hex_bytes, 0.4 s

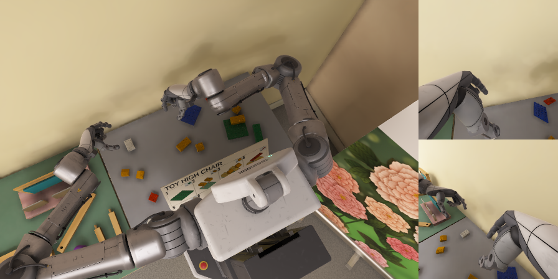R -98 1068 472, -19 91 -38, -77 10 63, 28, tips 14 20 135, 16 82 135, 7 47 80, -11 43 71. L -328 1143 404, 61 73 30, 45 0 -90, 50, tips 11 -5 134, 16 -97 135, 7 -47 80, -11 -44 71. Base. Camera 1335, 3 94 33, 100 -4 0

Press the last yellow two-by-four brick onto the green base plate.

6EB7EDB1D7617CF7B3BAA8008008008008008008008008008008008008008017FD800800800831800800800800800800800800800800800800800800800
